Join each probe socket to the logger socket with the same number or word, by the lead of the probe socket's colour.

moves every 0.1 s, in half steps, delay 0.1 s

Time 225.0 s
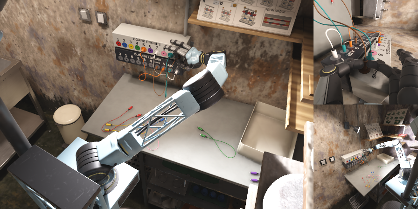C546 R527725557425536555465407514005t500483657i530595676m500511660r470594676e541659418

Rm500500499
Rt500499500m500500499
Rt500499500m500500499
Rt500497500m500502500
Rt500493501i500510495m500508500r500510495
Rt500492501i500519489m500509500r500520489
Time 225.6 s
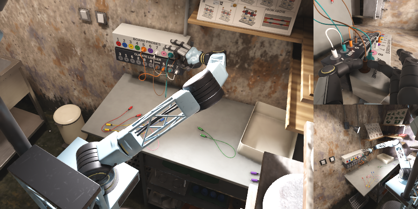C546 R527725557425536555465407514011t500480657i530595676m500514660r470594676e541659417

Rt500496501i500520488m500507500r500520489
Rt500500501i500519487m500502500r500519488
Rt500502500i500513490r500513490
Ri500508494
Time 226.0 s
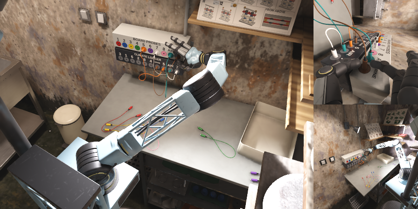C546 R527725557425536555465407514023t500475658i530617663m500521660r470617663e541659418

Ri500505496r500505495
Rt500501500i500503498
hold
hold
